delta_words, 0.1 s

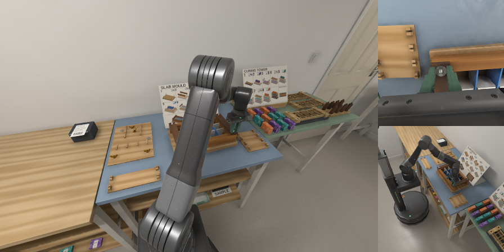R 264 525 619, 0 100 0, -95 0 -32, 22. Base. Camera 1490, 0 62 78, 100 0 0

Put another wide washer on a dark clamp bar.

R right 0 tipaway 0 open 8 B500500500
